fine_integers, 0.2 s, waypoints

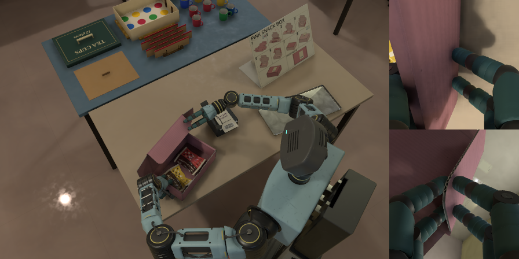R 556 -82 984, 41 90 -16, -44 35 83, 0, tips 18 -11 131, 19 6 130, -19 5 130, -19 -11 132. L 517 158 788, 1 -34 -94, -1 94 -34, 7, tips 18 5 128, 19 -19 130, -19 -19 130, -19 5 128. Base. Camera 43 522 2224, 33 -41 -85, -81 -59 -2
55593,-8210,98425,-1526,20017,15009,0,1843,-1052,13141,1857,567,12990,-1857,503,13038,-1857,-1124,13214,51675,15845,78789,-121,30862,-5488,733,1815,492,12827,1857,-1862,12983,-1857,-1874,12976,-1857,466,12802,0,0,0

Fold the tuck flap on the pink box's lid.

54901,-8374,100417,2126,22981,17413,1134,1844,-1902,13089,1857,1666,13037,-1857,1646,13033,-1857,-2026,13162,51614,15896,78372,-118,30824,-5682,1839,1815,1492,12923,1857,-2560,13032,-1857,-2573,13025,-1857,1464,12897,1,26,0
